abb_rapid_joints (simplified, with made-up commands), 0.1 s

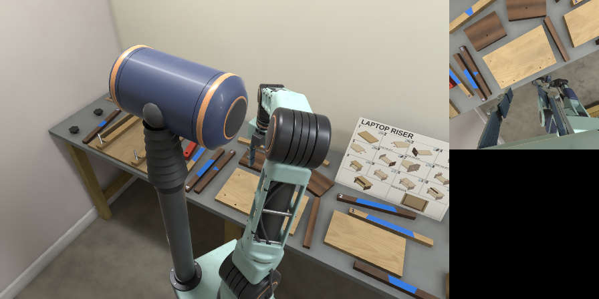R joints -9 11 47 110 -8 63 39, 286 318 267, -1 0 -100, 34 -94 0, 61. Torso joints 402. Base. Camera -171 -219 991, 37 63 -68, 87 -49 2
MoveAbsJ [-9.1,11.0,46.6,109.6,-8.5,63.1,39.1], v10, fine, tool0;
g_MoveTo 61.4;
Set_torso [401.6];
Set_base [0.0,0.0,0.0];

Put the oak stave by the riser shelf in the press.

MoveAbsJ [-4.0,12.8,45.3,110.7,-10.6,60.7,23.9], v400, fine, tool0;
g_MoveTo 32.5;
